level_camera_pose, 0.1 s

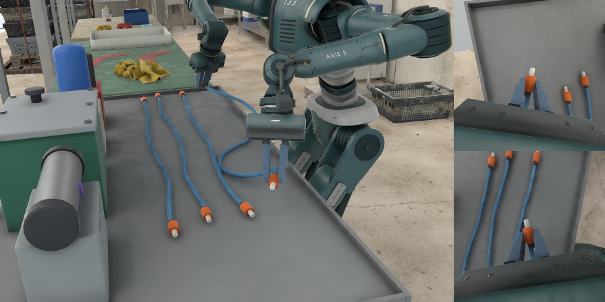R -100 411 1602, -26 90 36, 80 -1 60, 18. L 76 408 851, -9 90 -43, -98 0 19, 18. Base. Camera 518, -1 38 92, 100 4 0
R475603651474590536580499560018 L519602463491590457402500519018 B500500500

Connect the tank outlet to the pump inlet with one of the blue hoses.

R467602648469590530569500572001 L510602472485590459406500534001
